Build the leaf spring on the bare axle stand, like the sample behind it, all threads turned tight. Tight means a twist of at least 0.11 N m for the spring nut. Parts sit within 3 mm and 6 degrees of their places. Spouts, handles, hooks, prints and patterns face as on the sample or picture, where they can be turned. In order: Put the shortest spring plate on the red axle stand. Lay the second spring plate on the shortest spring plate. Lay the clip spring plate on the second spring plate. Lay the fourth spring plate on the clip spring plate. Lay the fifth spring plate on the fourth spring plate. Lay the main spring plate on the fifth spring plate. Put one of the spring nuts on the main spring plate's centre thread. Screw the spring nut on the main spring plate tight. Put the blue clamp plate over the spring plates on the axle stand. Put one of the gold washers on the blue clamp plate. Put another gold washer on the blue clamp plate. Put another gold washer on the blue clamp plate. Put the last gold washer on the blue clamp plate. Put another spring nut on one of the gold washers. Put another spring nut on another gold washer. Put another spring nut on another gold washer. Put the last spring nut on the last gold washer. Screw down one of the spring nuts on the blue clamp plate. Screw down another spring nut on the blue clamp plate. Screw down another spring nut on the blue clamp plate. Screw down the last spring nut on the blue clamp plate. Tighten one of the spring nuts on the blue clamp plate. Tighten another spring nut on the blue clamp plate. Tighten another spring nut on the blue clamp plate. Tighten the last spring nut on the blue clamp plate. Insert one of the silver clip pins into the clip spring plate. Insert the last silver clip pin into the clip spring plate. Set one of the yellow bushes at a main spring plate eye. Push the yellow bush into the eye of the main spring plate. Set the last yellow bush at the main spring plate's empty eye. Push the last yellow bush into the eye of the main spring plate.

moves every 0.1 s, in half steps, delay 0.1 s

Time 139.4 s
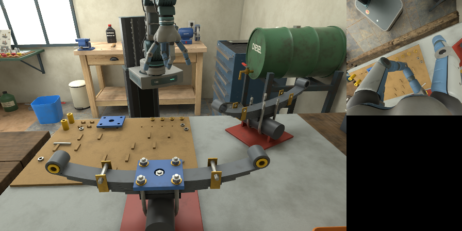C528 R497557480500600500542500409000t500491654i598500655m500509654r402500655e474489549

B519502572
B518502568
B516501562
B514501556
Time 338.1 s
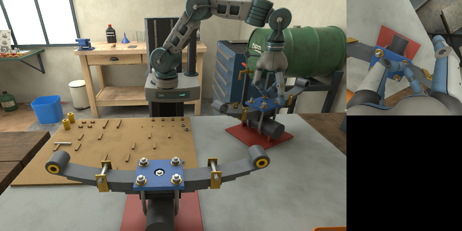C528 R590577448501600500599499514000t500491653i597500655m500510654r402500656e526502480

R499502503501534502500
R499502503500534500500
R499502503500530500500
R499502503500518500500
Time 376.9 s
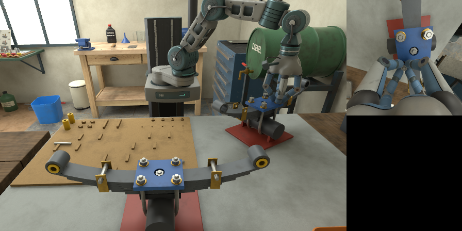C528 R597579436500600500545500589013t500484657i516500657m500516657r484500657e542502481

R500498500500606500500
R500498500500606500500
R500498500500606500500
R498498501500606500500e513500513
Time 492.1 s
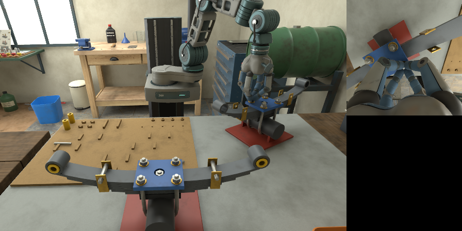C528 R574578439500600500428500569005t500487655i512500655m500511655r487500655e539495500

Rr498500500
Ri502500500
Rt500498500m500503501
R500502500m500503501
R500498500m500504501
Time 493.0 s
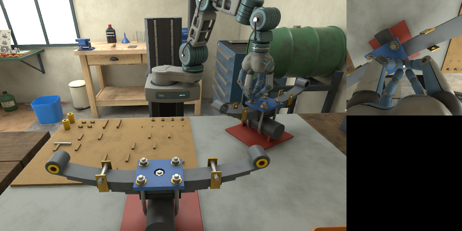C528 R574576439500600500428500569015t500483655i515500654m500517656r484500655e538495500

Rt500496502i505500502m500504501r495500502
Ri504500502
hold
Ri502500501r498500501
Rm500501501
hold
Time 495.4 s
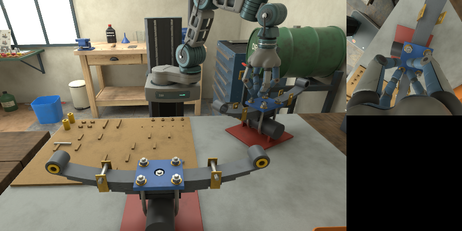C528 R581574443500600500508500400025t500478657i521500657m500522658r478500657e536493497

R514500507500394500500
R514500507500392500500
R514500507500392500500
R512500507500394500500
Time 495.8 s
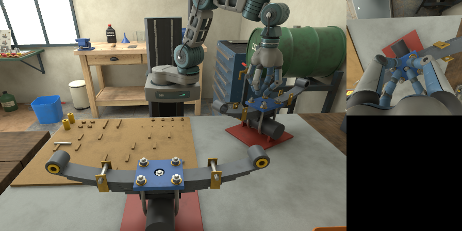C528 R584574445500600500577500436025t500478657i521500657m500522658r478500657e535493495

R512500507500394500500e501504494
R512500507502394499500e501504494
R512500507500394500500
R507500503500394500500
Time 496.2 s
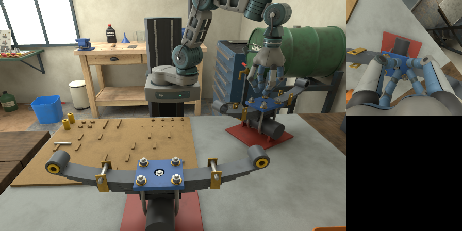C528 R587574446500600500599500510025t500478657i521500657m500522658r478500657e534494494

R505500504500394500500
R505500504500394500500
R506500506500394500500
R507500503500394500500
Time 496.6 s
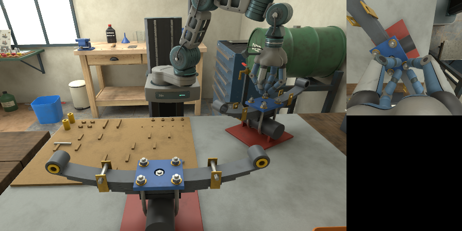C528 R588574447500600500555500584025t500478657i521500657m500522658r478500657e533495491

R507500503499392498500
R508500505501392497500
R506500506500394500500
R505500504500402500500
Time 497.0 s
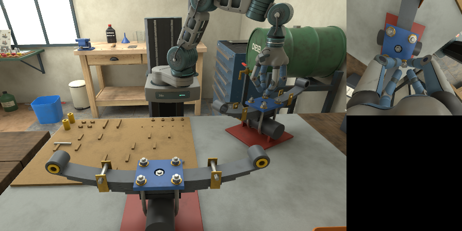C528 R590574448500600500488500599025t500478657i521500657m500522658r478500657e532495489

R504500502500438500500
R500500500500476500500
R500500500
hold
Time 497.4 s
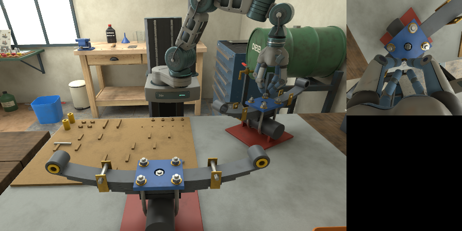C528 R591574448500600500444500583025t500478657i521500657m500522658r478500657e532496488

hold
hold
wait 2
R500518500500488500500
R500532500500478500500
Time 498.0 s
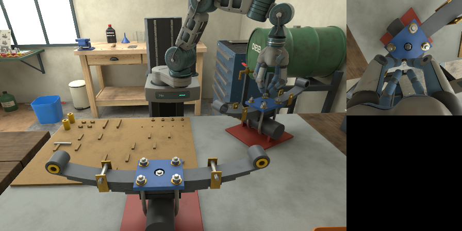C528 R591574448500600500443500582025t500478657i521500657m500522658r478500657e532496488

R500524500500484500500
R498508501
hold
hold
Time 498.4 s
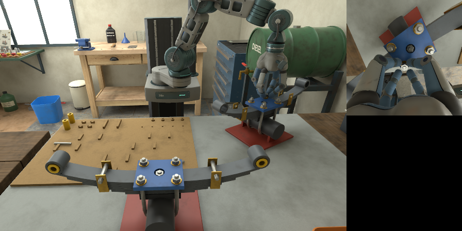C528 R590578449500600500435500576025t500478657i521500657m500522658r478500657e532496487

R501500497499504498500t500504500i496500500m500494500r505500500
R499500498500510500500
R500498500500524500500t500504500i496500500r505500500
R500498500500542500500t500504500i496500500m500496500r505500500
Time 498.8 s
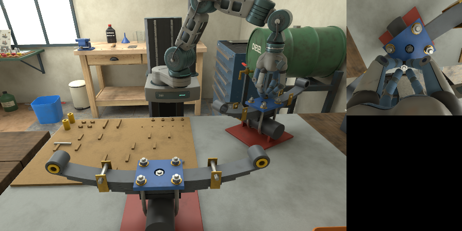C528 R590579448500600500440500580018t500481657i518500657m500518658r482500657e532496487

R500500500500570500500t500505500i500500501m500499499
R500500500500594500500t500502499i496500498m500495497r504500498e510496512
R500500500500604500500t500505497i490500495m500489494r510500494
R501502502500606500500t500508495i484500491m500483491r516500491
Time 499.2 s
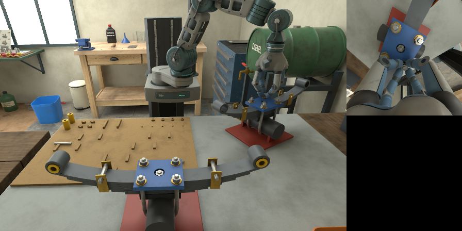C528 R591578448500600500492500600014t500483658i518500658m500517657r483500658e533496489

R500500500500606500500
R500498500500606500500m500486493r514500493
R500498500500606500500
R500498500500604500500
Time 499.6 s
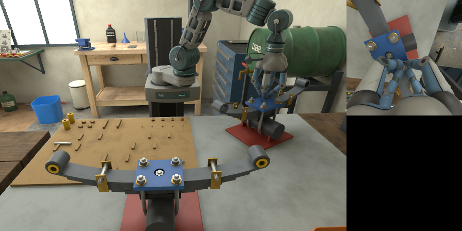C528 R591579448500600500565500576012t500483657i517500657m500515657r484500657e535495491

R498500501503604501500
R498500501503606501500
R498498501500606500500e514500517
R498498501500606500500
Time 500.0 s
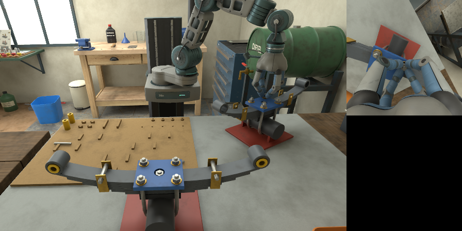C528 R591579448500600501600500508012t500484657i517500657m500515657r484500657e537495492

R499500503500606500500
R499500503501606502500
R499498503501606502500
R499500503500604500500
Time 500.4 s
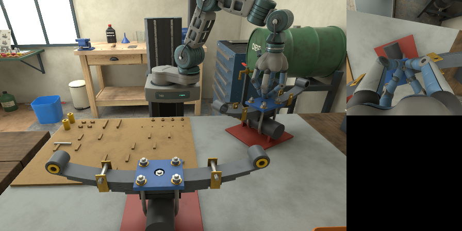C528 R591579448500600500576500435012t500484657i516500657m500515657r484500657e539495496

R499500503500604500500
R501498502500606500500
R501500502500606500500
R501500502500606500500
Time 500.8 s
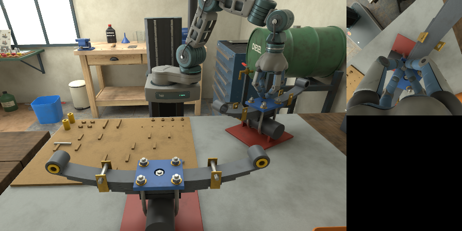C528 R590579448500600500508500400012t500484657i517500657m500515657r484500657e541495498

R501498502500604500500
R501498502500604500500
R501500502500606500500
R501500502500606500500
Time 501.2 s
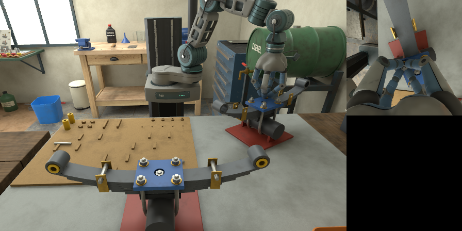C528 R590579448500600500435500424012t500484657i517500657m500515657r484500657e542496499

R501500502500606500500
R501498502500606500500
R501498502500606500500
R503500501500606500500
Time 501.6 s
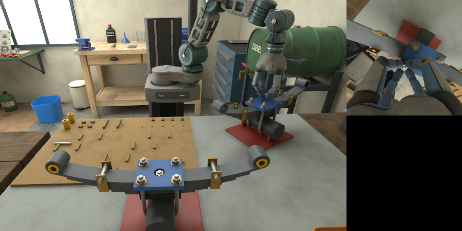C528 R590579448500600500400500492012t500484657i517500657m500515657r484500657e544496501

R503500501500604500500e510506512
R501498502500598500500
R501498502500562500500
R500500500500522500500
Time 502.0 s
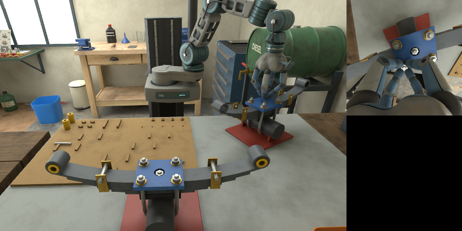C528 R590579448500600501420500560012t500484657i517500657m500515657r485500657e546497503

hold
hold
Rt500504498i493500496m500493497r507500496
R500498500500498500500t500499500i499500500m500499500r499500500
R500498500500492500500t500498500i502500500m500502500r498500500
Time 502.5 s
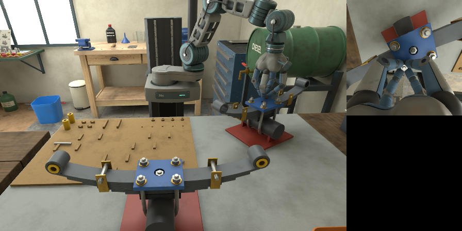C528 R590579448500600501423500563013t500483657i517500657m500515657r484500657e546498503

R502500499500484500500t500496500i504500500m500504500r496500500
R500500500499468498500
R500500500499450498500t500498500
R498500501500424500500t500501500i500500499
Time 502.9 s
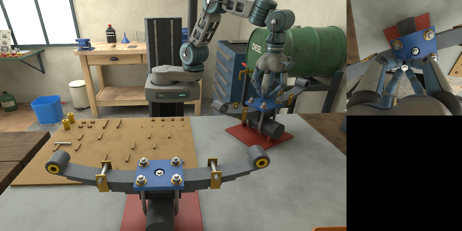C528 R591579448500600500415500553020t500480657i520500657m500519657r481500657e546497503

R500500500500400500500t500501500i499500500m500502500r498500500
R499500498500390500500t500499500i500500501m500502500
R499500498500388500500i501500501m500502500
R500500500500390500500
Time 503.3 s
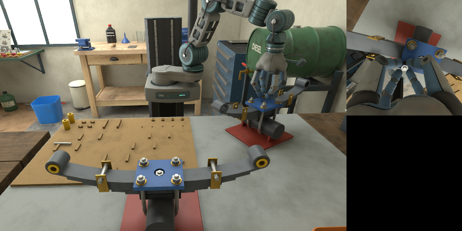C528 R591579448500600500401500488021t500480657i521500657m500520657r479500657e544497501

R500498500499390498500
R500498500499388498500t500500501
R498500501500388500500e497498495
R500500500500388500500
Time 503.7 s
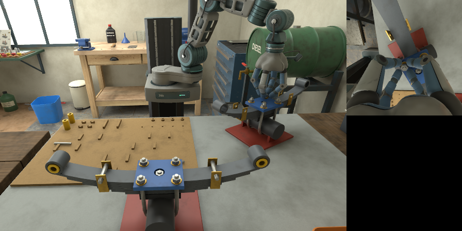C528 R591579448501600500442500419024t500478657i522500658m500522657r478500657e542496499

R500500500500388500500
R497500499500390500500
R499500498500390500500
R500500500500388500500
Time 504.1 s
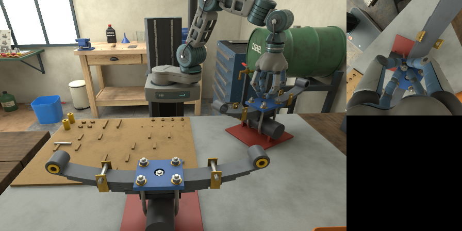C528 R590579448500600500520500402024t500478658i522500658m500522657r478500657e541495498

R500500500500388500500
R500500500500390500500
R500500500500390500500
R500500500500388500500
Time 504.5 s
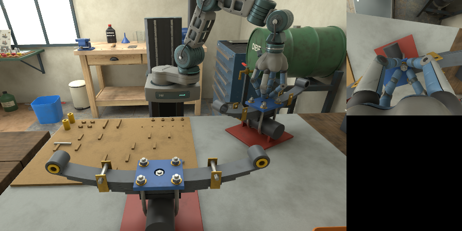C528 R591579448500600500586500449024t500478658i522500658m500522657r478500657e539495495

R498500501500388500500
R500498500500388500500
R500498500500390500500e494500494
R500500500500390500500
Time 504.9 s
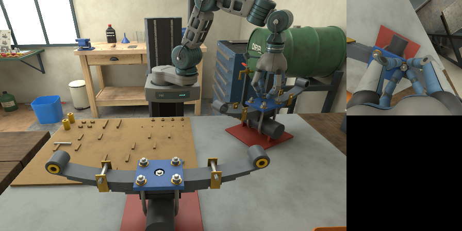C528 R591579448500600500596500529024t500478658i522500658m500522657r478500657e536495492

R500500500500388500500
R499500498499388498500
R497500499499390498500
R499500503500390500500
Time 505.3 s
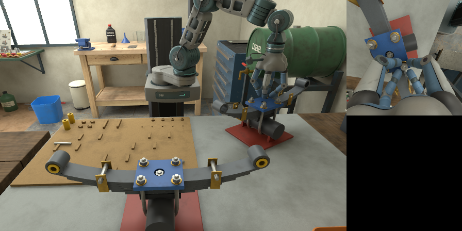C528 R591579448500600500544500590024t500478658i522500658m500522657r478500657e535495490

R501500502500388500500
R500500500500388500500
R499500498500396500500
R500500500500434500500
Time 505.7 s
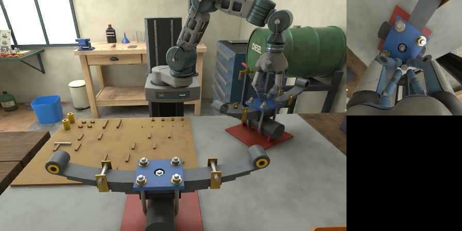C528 R591579448500600500464500593024t500478658i522500658m500522657r478500657e533496488

hold
R500498500
hold
Rt500506500i495500500m500495500r504500500
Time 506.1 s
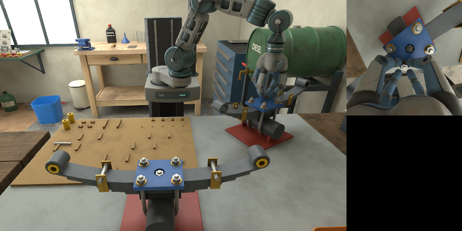C528 R591579448500600500438500579024t500478658i522500658m500522657r478500657e532496487

R500500500500504500500
R500500500500510500500t500506500i495500500m500495500r504500500
R500500500500524500500t500501500i499500500m500495500r504500501
R500500500500542500500t500502499i497500499m500498499r501500500
